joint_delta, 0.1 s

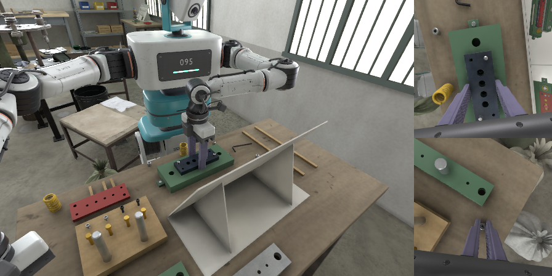R joints 98 48 -121 46 -58 65 -40, 619 -476 24, 23 13 -96, 50 -87 0, 13. L joints 92 6 -93 104 91 -87 15, 342 -43 44, 0 1 -100, 99 13 0, 56. Torso joints 309. Base. Camera 854 -282 539, -72 39 -58, 45 89 4

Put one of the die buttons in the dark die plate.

R499500500499500500500488 L500501500501500500500516 B500500500
